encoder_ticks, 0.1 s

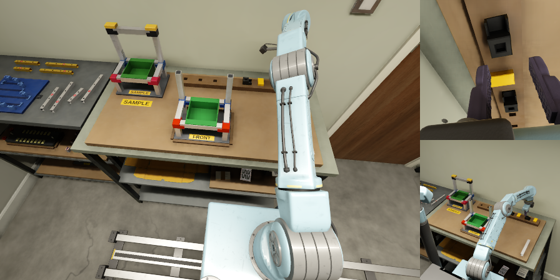R joints -7 65 -33 43 3 94 46, 757 -40 113, 0 1 -100, -100 -1 0, 38. Torso joints 534. Base. Camera 10 192 658, 54 6 -84, 10 -99 0
1968,2784,1673,2539,2077,3113,2573,38,534,0,0,2048

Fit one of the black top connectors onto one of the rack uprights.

1971,2799,1677,2537,2088,3092,2580,38,534,0,0,2048
